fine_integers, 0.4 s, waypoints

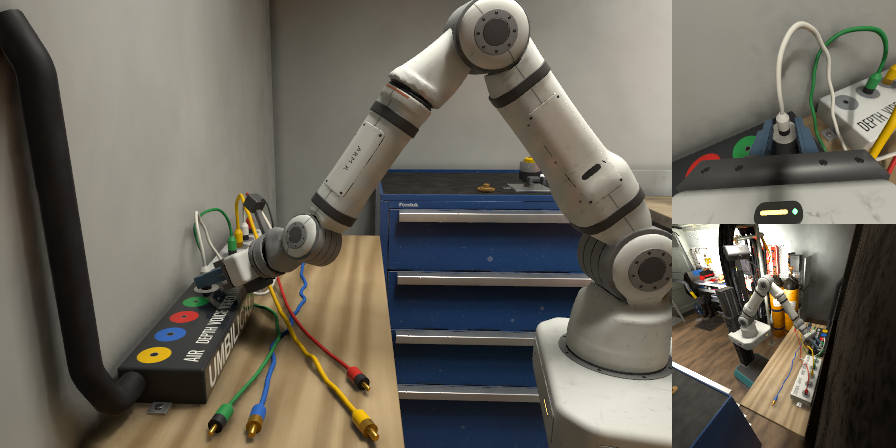R 719 94 71, 89 -20 -42, -22 -97 0, 30. Camera 297 844 379, 25 -94 -25, -97 -26 0
71884,9378,7100,25294,-2825,16203,3023

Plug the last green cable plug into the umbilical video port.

64819,14115,10882,27503,-8248,12371,3023
